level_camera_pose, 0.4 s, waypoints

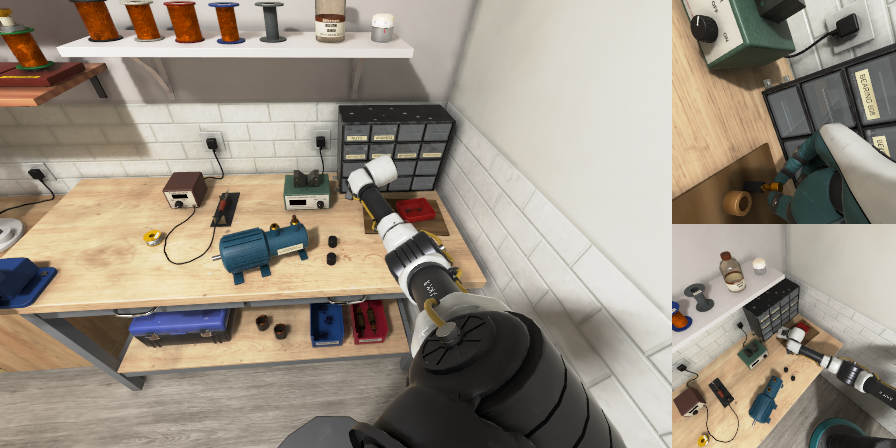R 142 585 760, 38 91 19, -45 0 89, 0, tips 15 35 124, 16 56 125, 7 43 72, -9 40 64, -21 39 58. Base. Head -46 42. Camera 1465, 1 68 73, 100 -2 0
R535646440538591519455500589000t500500500i500500500m500500500r500500500l500500500 B500500500 E500500

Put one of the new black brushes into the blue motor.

R536642440538591519455500589000t502512497i502489496m500500495r499500495l501500496
